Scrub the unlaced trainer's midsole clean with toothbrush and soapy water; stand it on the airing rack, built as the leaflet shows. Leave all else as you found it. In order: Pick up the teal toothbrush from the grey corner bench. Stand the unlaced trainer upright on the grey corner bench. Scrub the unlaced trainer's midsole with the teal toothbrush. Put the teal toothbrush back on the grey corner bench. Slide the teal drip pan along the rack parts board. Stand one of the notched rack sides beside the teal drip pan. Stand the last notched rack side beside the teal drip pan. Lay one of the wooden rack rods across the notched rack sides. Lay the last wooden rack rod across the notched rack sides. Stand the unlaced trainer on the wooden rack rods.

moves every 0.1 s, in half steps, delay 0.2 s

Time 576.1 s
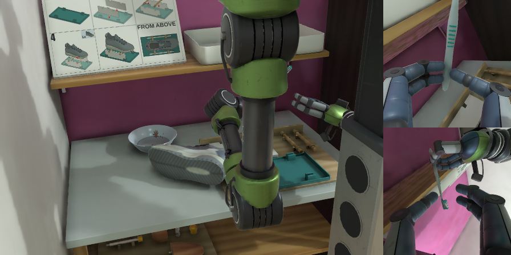C524 R573612541418474551454476415030t500476645i512523646m488523646e663620429 L548618565541501591570564468007t500512629i512488629m488488630e527633438

R498500502 L526508455464512481500
hold
hold
L500500498498502500500
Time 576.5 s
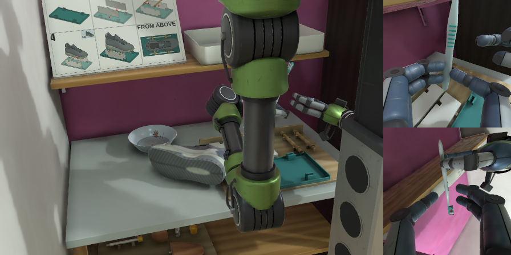C524 R572613542418474551454477414030t500476645i512523646m488523646e662620430 L557620550554525580577525441007t500512629i512488629m488488630e527633437

hold
hold
L500498500
B500503500
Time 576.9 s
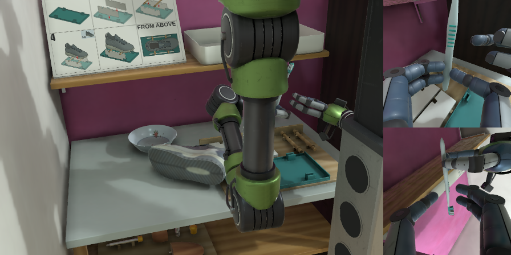C524 R572612542418475551454477414030t500476645i512523646m488523646e662621430 L558621550555526579576523439007t500512629i512488629m488488630e527633437

B500512500
B500524500
B499537499
B499548499
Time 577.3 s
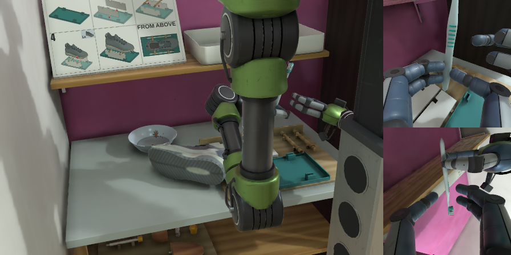C524 R571613542418474551454476414030t500476645i512523646m488523646e660621429 L557621549555527579576523439007t500512629i512488629m488488630e525633437

B499557499
B499562499
Lm500505497 B499565499
B499565499
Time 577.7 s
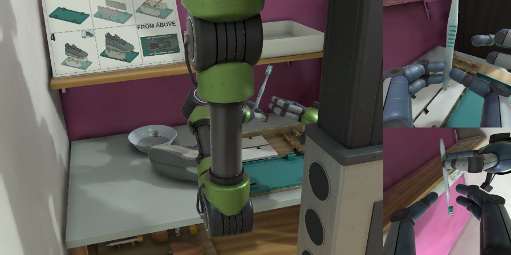C524 R552612537418474551454477414030t500476645i512523646m488523646e642621425 L538620544556526579576523439007t500512629i512488629m488488630e507633432

B499562499
B499556500
B500548500
B500538499
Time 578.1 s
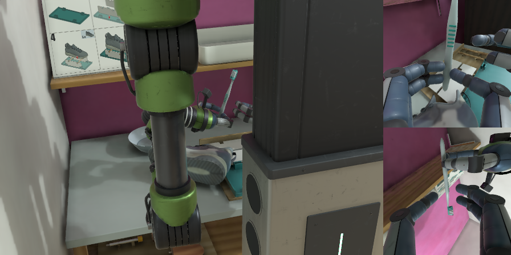C524 R526612530418475552453477415030t500476645i512523646m488523646e615621417 L511621537556526579576523439007t500512629i512488629m488488630e480633425

B500526499
B499513500
hold
hold
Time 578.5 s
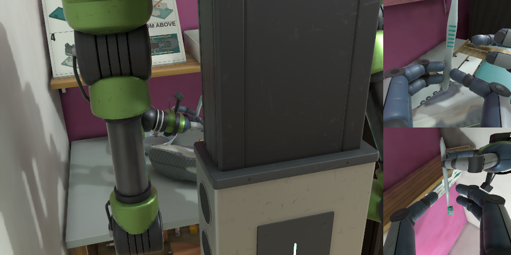C524 R509612526418475552453477415030t500476645i512523646m488523646e599621413 L494621533556526578576522438007t500512629i512488629m488488630e464633421

hold
hold
hold
hold
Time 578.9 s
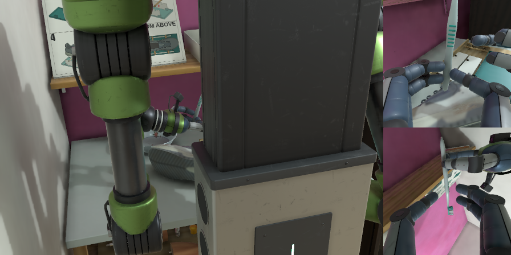C524 R510612525418474552453477415030t500476645i512523646m488523646e598621412 L495620533556527578575523438007t500512629i512488629m488488630e463633421

hold
hold
R491494505500504500500
R478492511498508500500
